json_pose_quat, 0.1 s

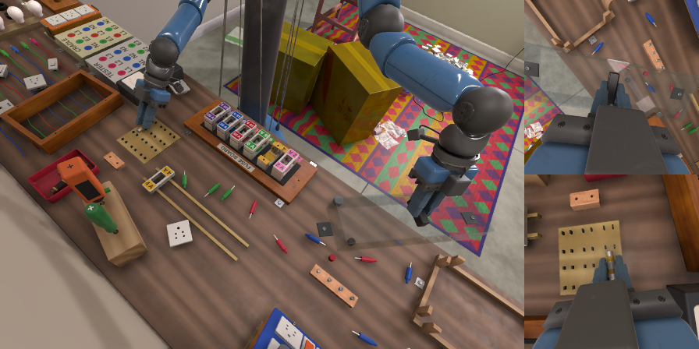R 485 -281 874, 55 -26 -80, -43 -90 0, 16. L 709 456 1054, 32 10 -94, 27 -96 0, 18. Base. Camera 1002 107 1529, -53 1 -85, -16 98 11
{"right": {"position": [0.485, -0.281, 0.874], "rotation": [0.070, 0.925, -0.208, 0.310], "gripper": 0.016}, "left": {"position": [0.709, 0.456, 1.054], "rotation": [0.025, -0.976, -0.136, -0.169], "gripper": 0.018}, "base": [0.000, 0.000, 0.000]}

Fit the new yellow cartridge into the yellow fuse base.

{"right": {"position": [0.486, -0.280, 0.873], "rotation": [0.070, 0.925, -0.207, 0.310], "gripper": 0.031}, "left": {"position": [0.709, 0.457, 1.055], "gripper": 0.000}}
